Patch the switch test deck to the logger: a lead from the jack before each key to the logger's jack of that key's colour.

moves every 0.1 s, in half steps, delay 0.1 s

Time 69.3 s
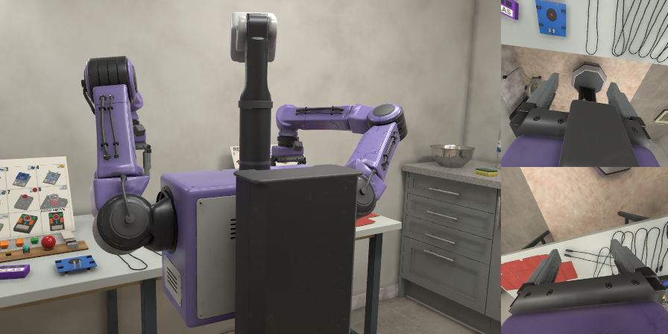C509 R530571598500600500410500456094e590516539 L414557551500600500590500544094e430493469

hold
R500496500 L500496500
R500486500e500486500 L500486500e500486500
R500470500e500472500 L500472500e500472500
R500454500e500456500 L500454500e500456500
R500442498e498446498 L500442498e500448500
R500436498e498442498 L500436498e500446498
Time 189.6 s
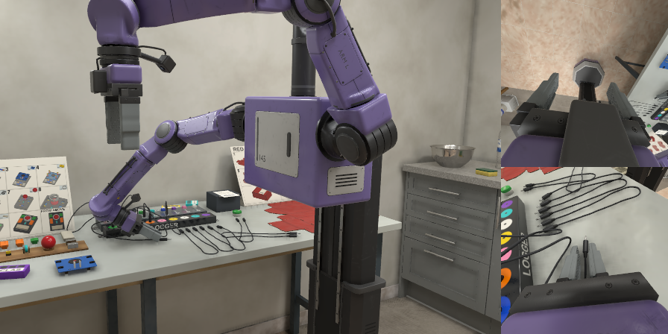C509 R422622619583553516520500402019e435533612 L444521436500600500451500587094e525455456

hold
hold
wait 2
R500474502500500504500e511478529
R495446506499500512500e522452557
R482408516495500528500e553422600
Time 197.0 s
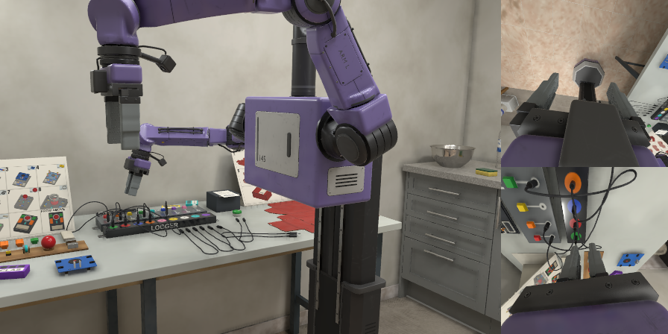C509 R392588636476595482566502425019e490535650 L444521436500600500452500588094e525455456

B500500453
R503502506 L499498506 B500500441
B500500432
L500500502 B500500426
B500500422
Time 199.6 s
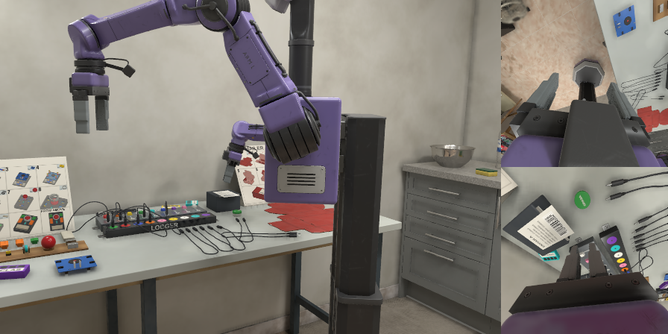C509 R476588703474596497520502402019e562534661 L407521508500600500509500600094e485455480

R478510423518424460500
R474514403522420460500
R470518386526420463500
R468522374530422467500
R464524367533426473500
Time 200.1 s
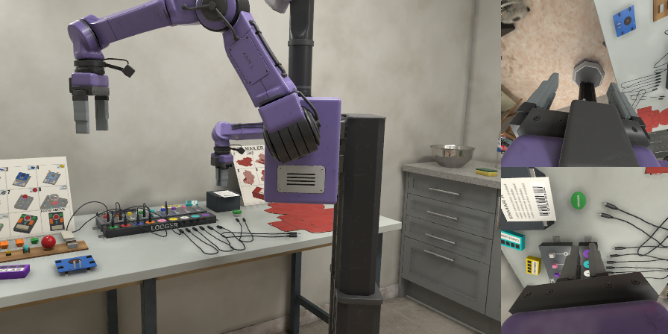C509 R471591687502600504567502426019e552527666 L406521508500600500509500600094e485455480

R465528363535426478500
R465530361536428482500
R465534361536426484500
R465538363537426490500
R464542365539424494500
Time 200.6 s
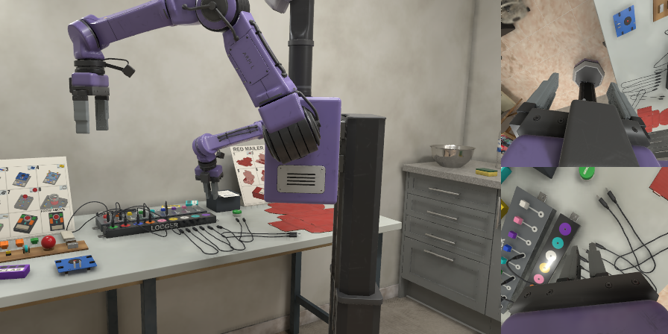C509 R464597659509594533596501472019e534522670 L406521508500600500509500600094e485455480

R468544374540424500500
R469548382540422504500
R474548403537426508500
R480546423533434512500
R487534452525450511500
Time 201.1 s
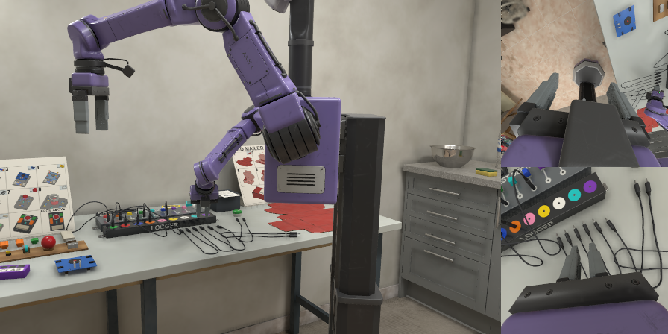C509 R457606634484580558596500527019e503520664 L406521508500600500509500600094e485455480

R493524471515466510500
R497512488508480505500
hold
hold
hold
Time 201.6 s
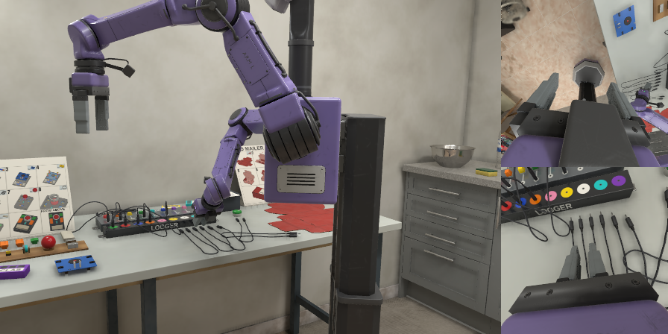C509 R455611627464571561586500551019e494523659 L406521508500600500509500600094e485455480

R486510517511500507503
R472520533523500513500e476526481
R463530548530500517500
R461532548530500519500
R469536541523500515500
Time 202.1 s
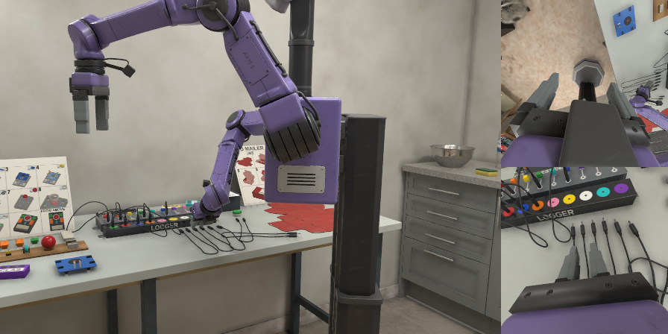C509 R452614631461562567586500551022e490526657 L406521508500600500509500600094e485455480

R479538530
R488534519
R493526513
R497516508
R498506504500500500478
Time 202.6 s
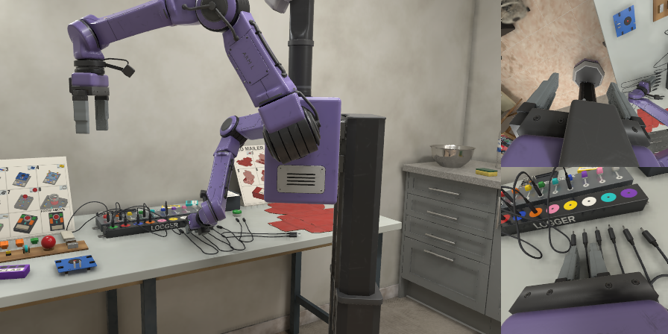C509 R447621638457553573586500551022e486531652 L406521508500600500509500600094e485455480

R500502500
hold
hold
R500498496
R506496487
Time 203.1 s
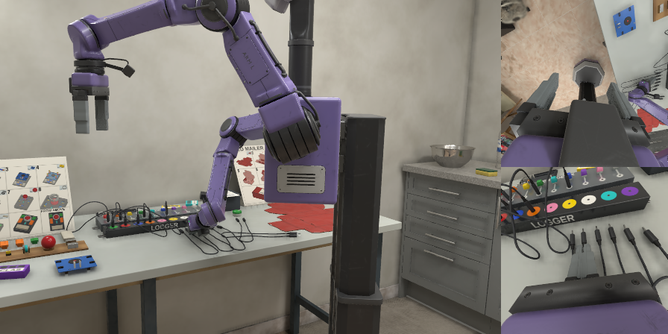C509 R447622638457553573586500551002e486531652 L406521508500600500509500600094e485455480

R513492473
R525492452e491516489
R535492437e486526480
R540498426e481534474
R539502424500500500500
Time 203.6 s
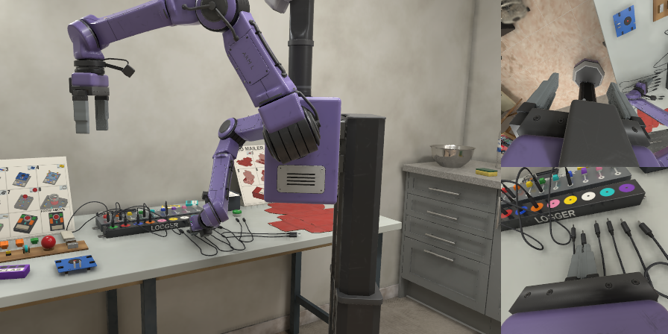C509 R450621632457553573586500551002e484533650 L406521508500600500509500600094e485455480

R533506435
R526508448500500500517
R515506469
hold
hold
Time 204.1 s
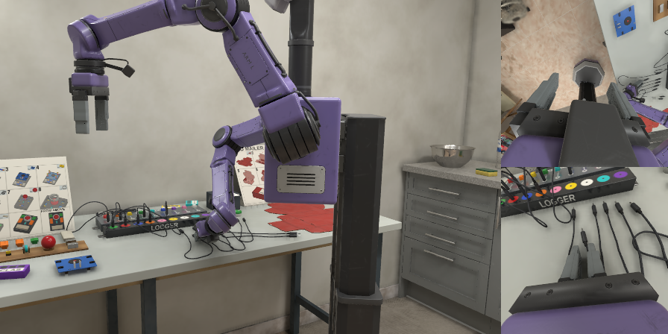C509 R456622619457553573586500551019e480539644 L406521508500600500509500600094e485455480

R502498500
R502482500
R498462502498500498500e512480521
R481452510485504490500
R464452516471506485500
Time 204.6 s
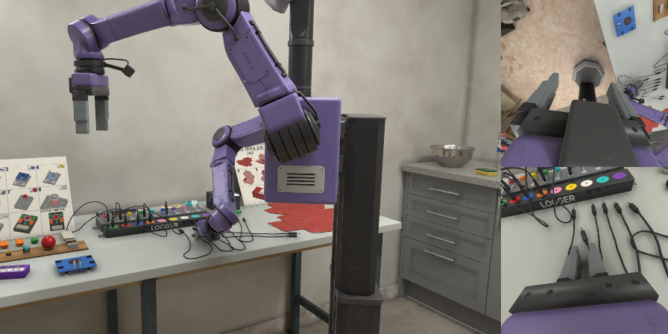C509 R457620619457553573586500551019e480538644 L406521508500600500509500600094e485455480

R456460517468506482500
R462470512471504485500
R475480507481502490500
R488490503
hold
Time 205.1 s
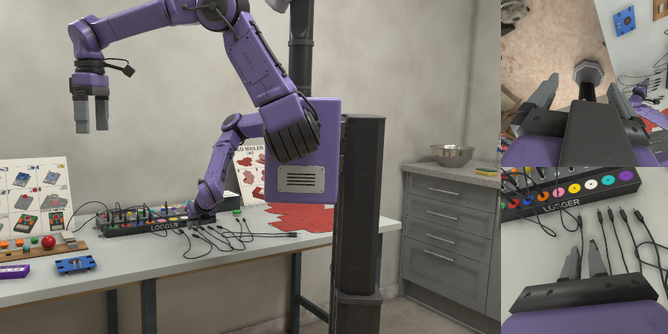C509 R450612621466570563588500548019e488528654 L406521509500600500509500600094e485455480

hold
hold
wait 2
R488508521511500505500
R475518544523498513500
R463526560532498518500e486526484
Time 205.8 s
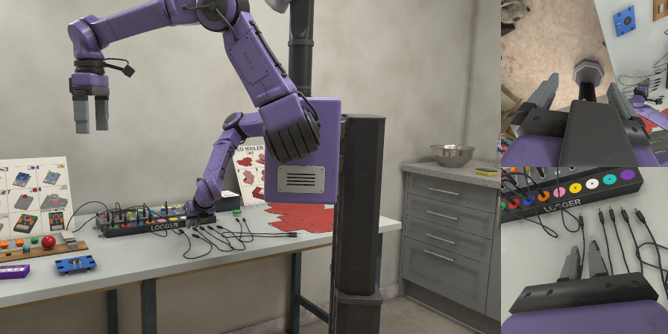C509 R449612622466570563588500547019e488527655 L406521508500600500509500600094e485455480

R461528564532498518500
R470536553523498513500
R478542538
R485538529
R485526527
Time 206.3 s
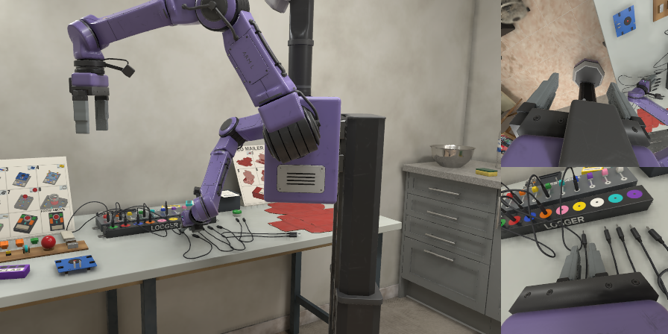C509 R442618634459554574587500548019e485532651 L406521508500600500509500600094e485455480

R485514527500500500500
R487508523
R490504517
R495500511
R497500508
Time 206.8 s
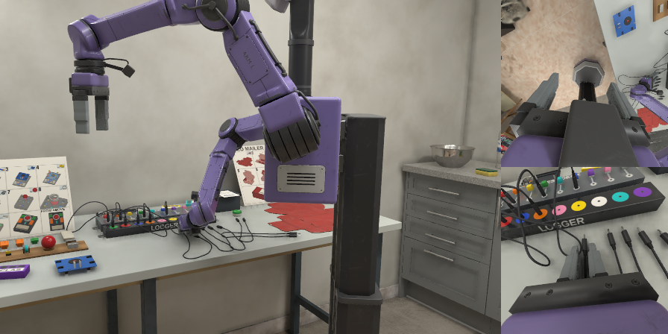C509 R439622639459553574587500549019e485532651 L406521508500600500509500600094e485455480

R498500504
hold
hold
R500500500500500500481
hold
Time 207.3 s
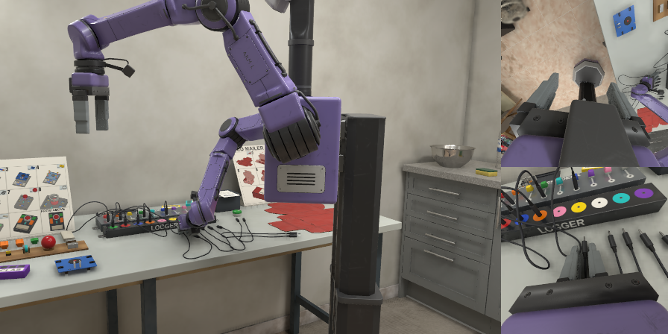C509 R439622640459553574587500549019e485532651 L406521508500600500509500600094e485455480

hold
hold
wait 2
R500476500496500500500e516490516
R498450502490500495500e531472530
R493416507477502487500e562442555
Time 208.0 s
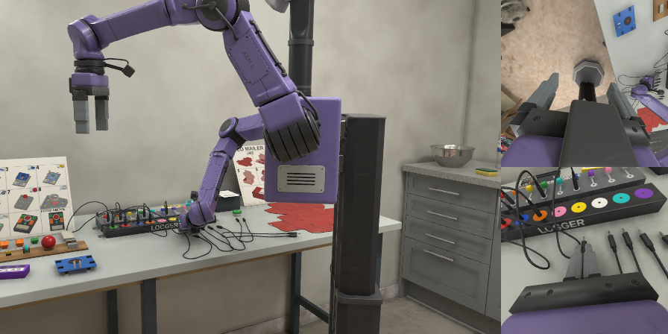C509 R439622640459554574587500549006e486532652 L406521508500600500509500600094e485455480

R489394513462502478500
R482386520449504472500
R473388523441504469500
R467400529437506467500
R460412534435508467500
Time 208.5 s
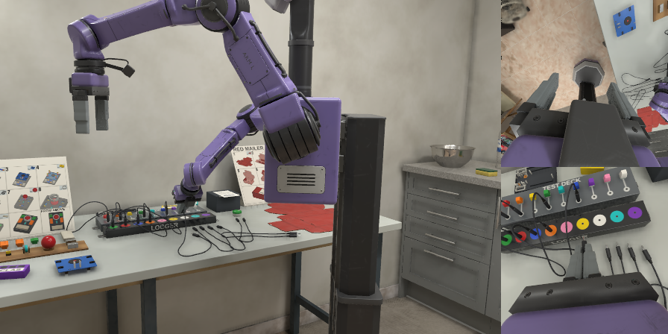C509 R436602643470577557588500547006e503518664 L406521508500600500509500600094e485455480

R453428539433512469500
R451442543433518471500
R451460545433522472500
R453476543432528476500e455500485
R455494541434532481500
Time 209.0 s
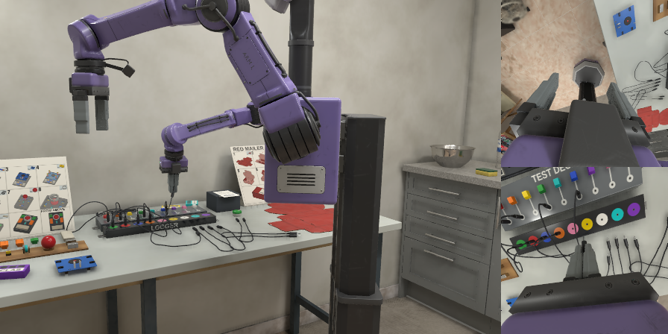C509 R427587651494599516593499538005e509513666 L406521508500600500509500600094e485455480

R459512540435538485500
R466532538437544489500
R472548537440550493500
R480566532446556498500
R489580527454558501500
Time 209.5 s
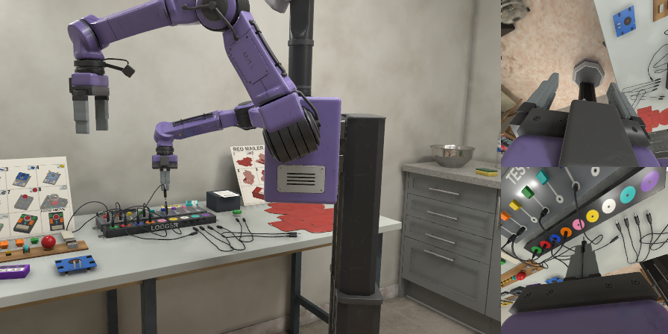C509 R419590659503595469599500511005e497517661 L406521508500600500509500600094e485455480

R496584520464554502500
R501578512475546503500
R500552496488532503500
R500528482
R499508470
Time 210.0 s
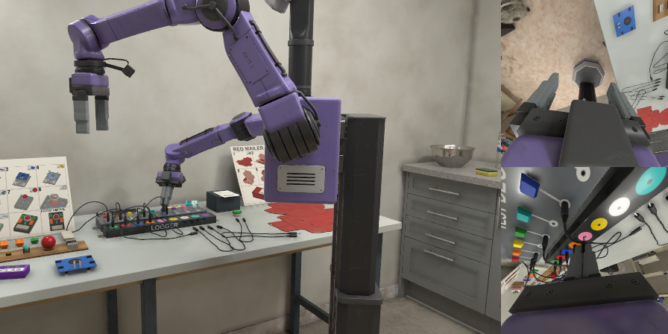C509 R417606663487584448597500475005e495527659 L406521509500600500509500600094e485455480

R498502468500500500500
R499504476
R500510486
R500516496
R500520498
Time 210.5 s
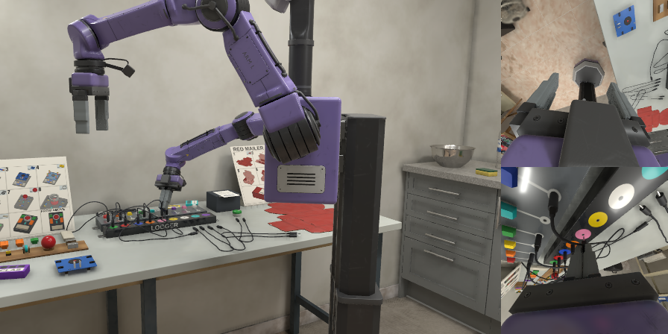C509 R417607658485584448596500473005e497526660 L406521508500600500509500600094e485455480

R500516500
hold
hold
hold
hold
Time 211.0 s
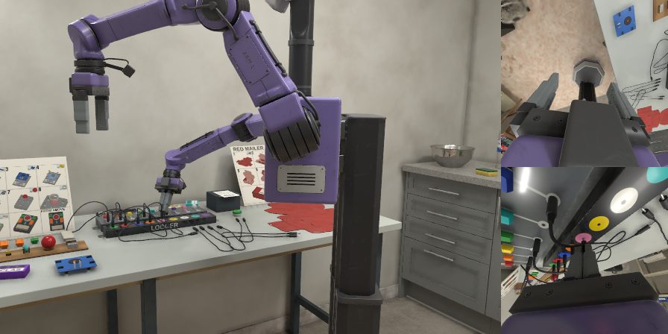C509 R417610658485584447596500473006e496527660 L406521508500600500509500600094e485455480

R500516500
R500528500
R500536500
R502536500
R502530500
R502526500
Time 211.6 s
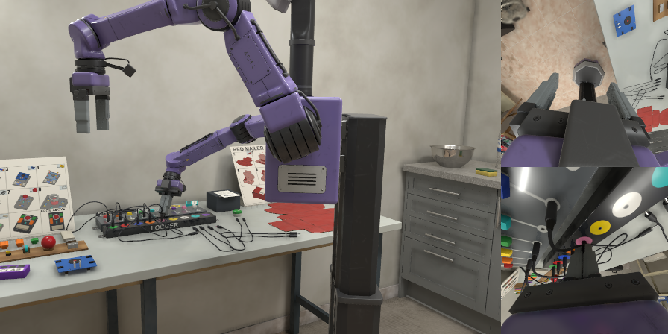C509 R417612658484583446596501473006e494529658 L407521508500600500509500600094e485455480

R502512500
R502498500
R502494500
hold
hold
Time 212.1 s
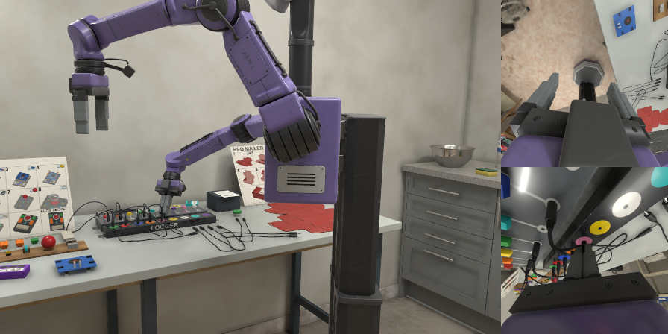C509 R417612658485584447596500473006e495528659 L406521508500600500509500600094e485455480

hold
hold
hold
R500494498498500500513
hold
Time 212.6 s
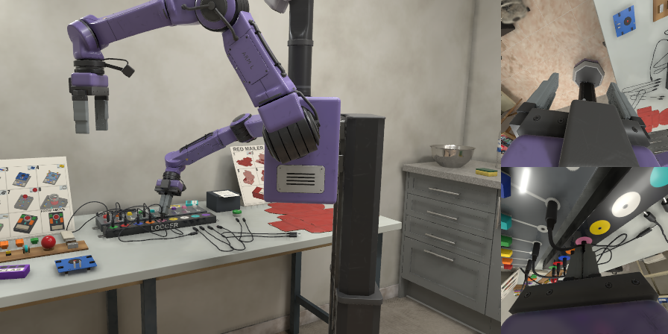C509 R417612658486584448596500473006e495528659 L406521509500600500509500600094e485455480

hold
R502500500
R504488504
R507466509e523486513
R521434494e551470530
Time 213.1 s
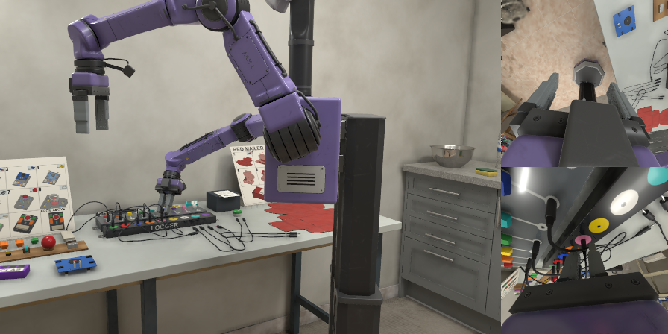C509 R417610658485584447596500473019e495528659 L406521508500600500509500600094e485455480

R543406460
R556408432506512499500
R558436416515532494500
R550472415528550487500
R539496420541560476500
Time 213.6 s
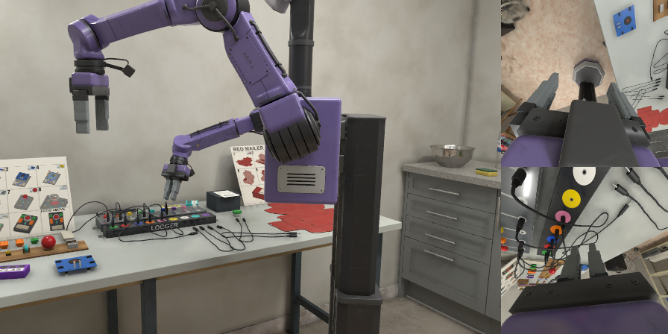C509 R426595649482587454593500463019e512520667 L407521508500600500509500600094e485455480

R532510425552558467500
R528520431559554458500
R525530438564544449500e385474465
R524536444567534443500
R521544452567526437500
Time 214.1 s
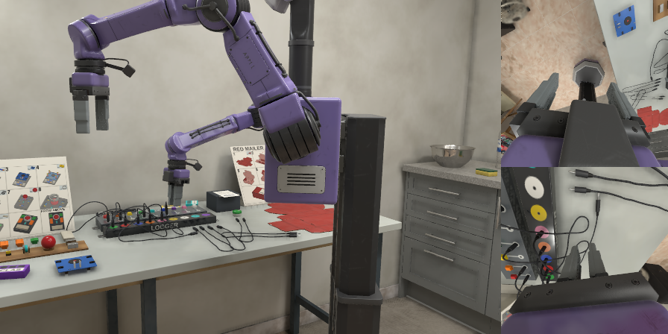C509 R433598634498600496572499431019e510516666 L407521508500600500509500600094e485455480

R519548458566518433500
R516550466562512432500
R513548471555506438500e359534354
R508540479544502448500e397548372
R506530487532500463500e436546402
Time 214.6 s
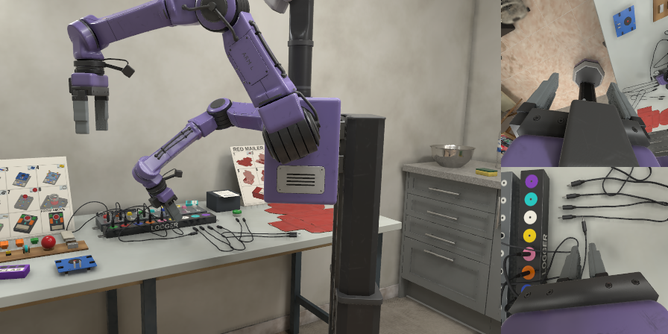C509 R436608626544582536564500423019e475514643 L406521508500600500509500600094e485455480

R503518492519500478500e465532438
Re483518470
hold
hold
hold
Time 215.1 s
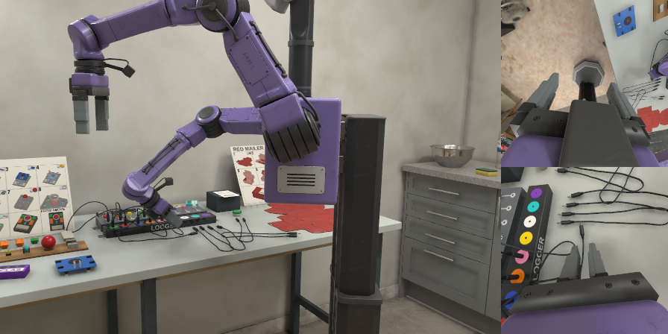C509 R437612625554571545564500423019e466521629 L406521508500600500509500600094e485456480

hold
R513508511509500491500
R525518525518500480500
R536526536523500472500
R536528538523500472500
R535532534516500480500
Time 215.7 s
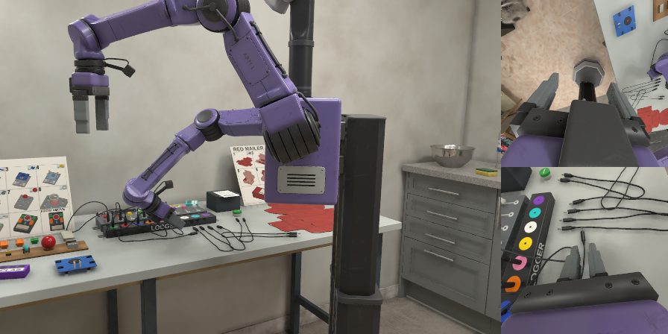C509 R440614628560562550564500423019e465524626 L406521508500600500509500600094e485456480

R533538530
R528538523
R520532516
R511520509
Re507510509
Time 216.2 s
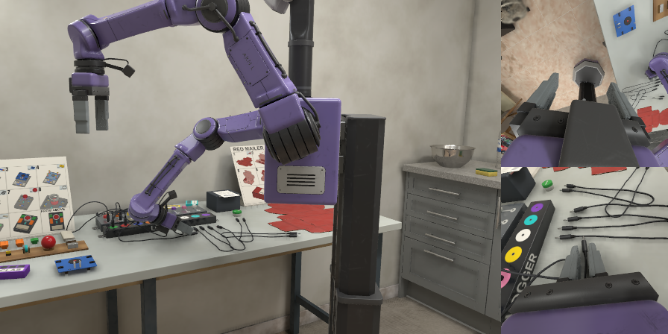C509 R446621634566553554564500423019e465531624 L406521508500600500509500600094e485456480

hold
hold
hold
R500500500500498500481
hold
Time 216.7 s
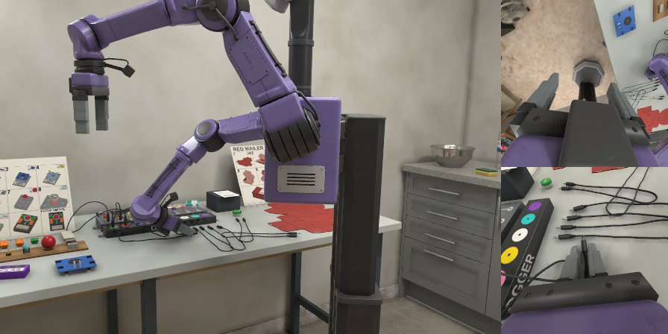C509 R447622634565553554564500423019e466533625 L406521508500600500509500600094e485455480

hold
hold
hold
hold
R494494495493502509500
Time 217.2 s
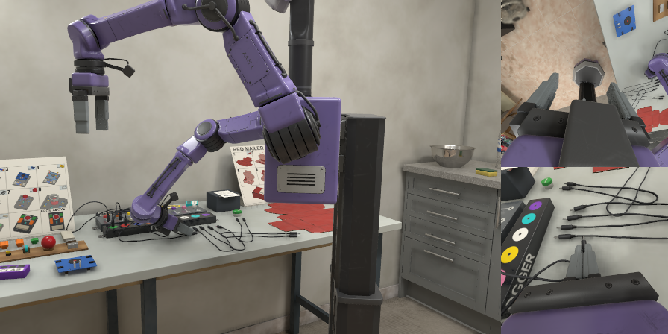C509 R447622634565553555564500423005e466533625 L406521508500600500509500600094e485455480

R489486491484502520500
R485466492470504539500
R486448496458508552500
R489426505451512563500e610402651
R494408515449514565500e648422655
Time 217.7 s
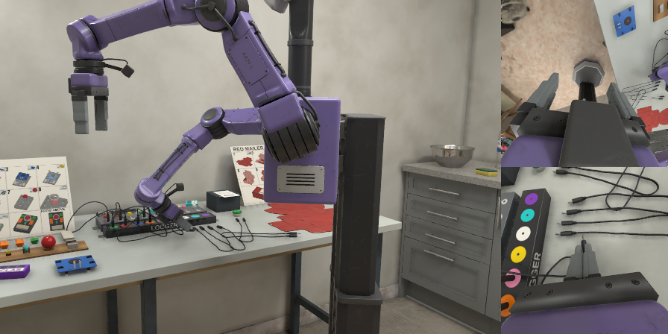C509 R444617633552575542562501422005e470522636 L406521508500600500509500600094e485455480

R497394528451516565500e677448644
R498384540455518563500e698478622
R498382554459522562500
R499382568463524562500
R499390584467526561500
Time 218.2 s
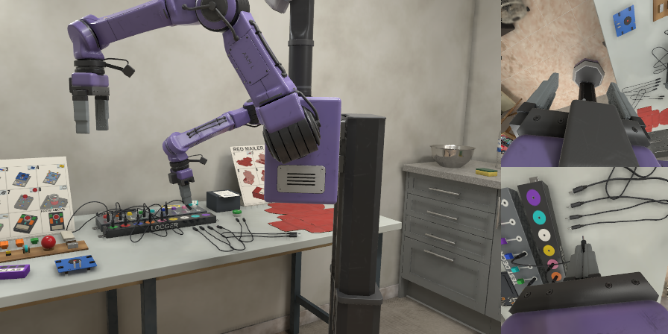C509 R443594641512599508551500414005e506512665 L406521508500600500509500600094e485455480

R499400599469528561500
R498416614473532561500
R496432626475534562500
R493460636479538560500
R489490642486538553500
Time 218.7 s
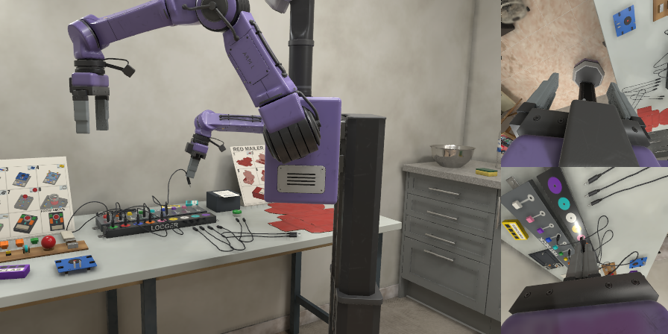C509 R443575662466594489531500405005e542526668 L407521508500600500509500600094e485455480

R483536637492530537500
R481578623
R482618593499506508500
R485642563
R494638534
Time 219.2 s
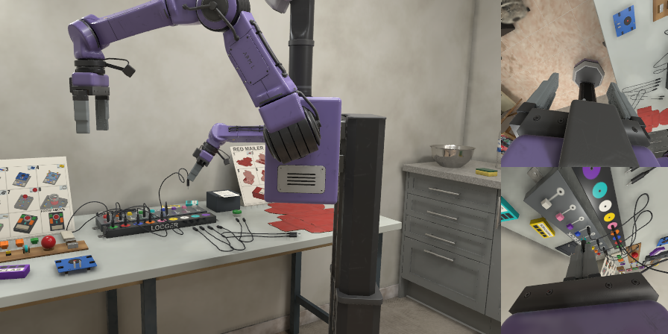C509 R439586687446584490517499401005e549533666 L406521508500600500509500600094e485455480

R500618516
R503580506
R504548502
R502526500
R502518500
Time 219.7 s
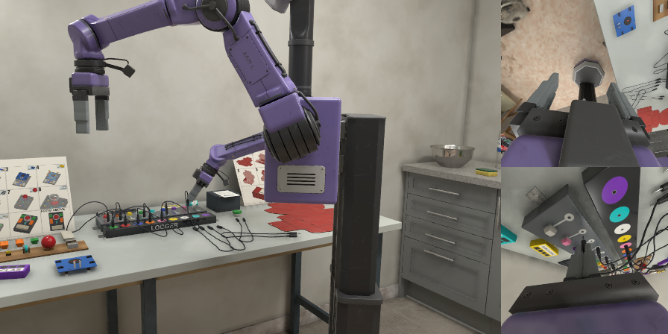C509 R439606690446583491516500401005e542530668 L406521508500600500509500600094e485455480

R500518498
R500518500
R500516500
hold
hold
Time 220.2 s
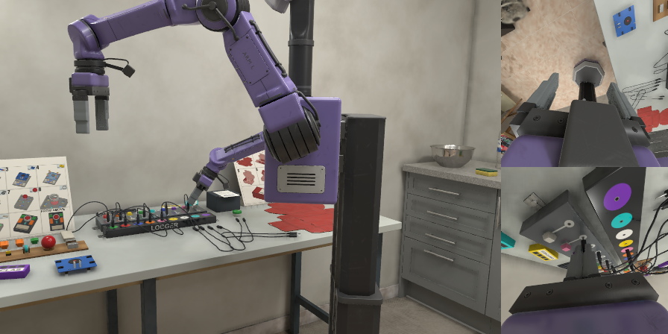C509 R439609690446583491516500401005e540529668 L406521508500600500509500600094e485455480

hold
hold
R500516500
R500528498
R500538498
R504542500
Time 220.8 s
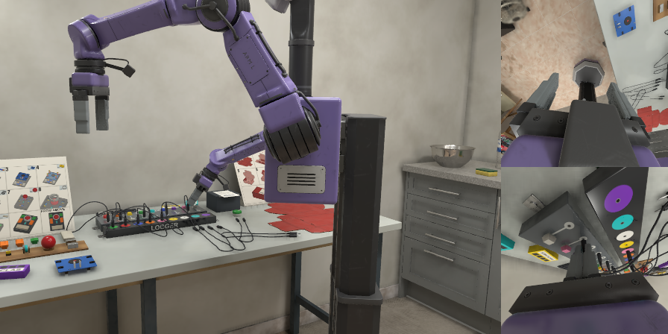C509 R438610690445583491516500401005e539528669 L407521508500600500509500600094e485455480

R504540500
R504534500
R504516500e506508499
R504500500e519520496
R504496500e514514498
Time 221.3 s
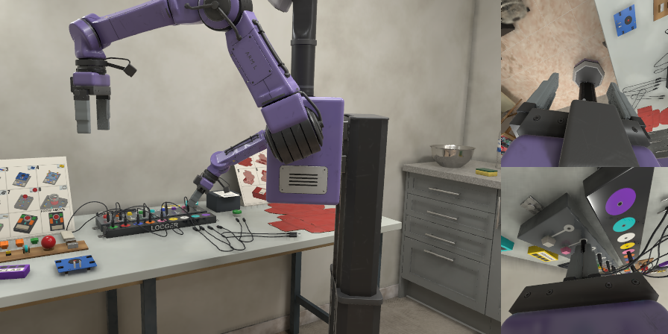C509 R438611690443582492516501401005e537527669 L407521507500600500509500600094e485455480

R502496500e506504499
hold
hold
hold
hold
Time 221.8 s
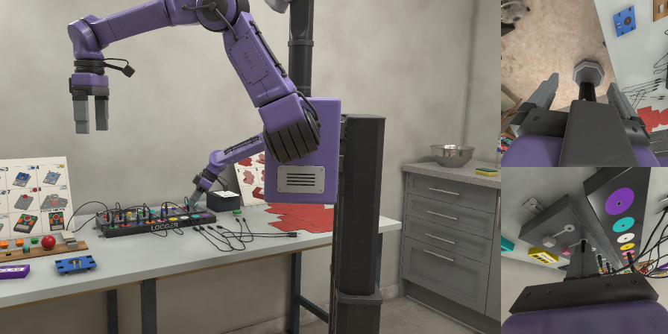C509 R439611690446584491516500401005e539529668 L406521508500600500509500600094e485455480

R500496500500500500514
hold
hold
hold
R504492498
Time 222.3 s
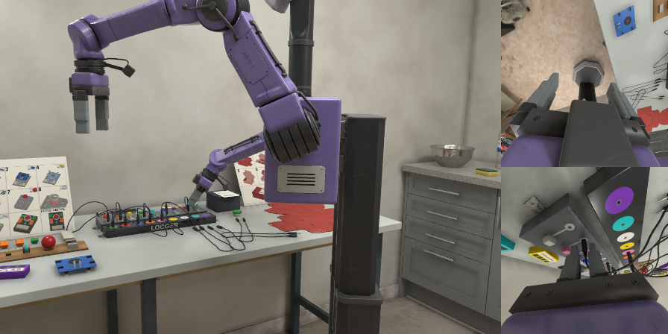C509 R439611690446584491516500401019e539529668 L406521508500600500509500600094e485455480

R510474501
R516444502501500494500
R522412504502500484500
R518390502505500468500
R506384501509502455500
